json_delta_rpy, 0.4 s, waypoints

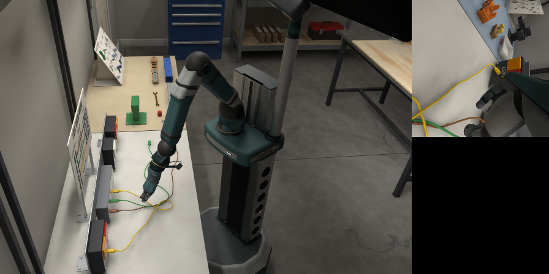R 529 12 112, 13 -41 -90, 79 60 -15, 19, tips 15 23 124, 16 71 125, 6 43 74. Base. Camera 1075 1021 1256, -52 -61 -59, -78 63 4

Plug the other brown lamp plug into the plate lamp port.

{"arm": {"position": {"x": -90.2, "y": -117.0, "z": -0.6}, "rotation": {"roll": 0.8, "pitch": -0.8, "yaw": -17.9}, "grip": 0.21, "thumb": {"thumb_x": 0.4, "thumb_y": 0.5, "thumb_z": -0.3}, "index": {"index_x": 0.6, "index_y": -0.1, "index_z": -0.2}, "middle": {"middle_x": 0.0, "middle_y": 0.0, "middle_z": -0.1}}, "base": {"forward": -0.1, "left": 0.0, "turn_left": 0.0}}
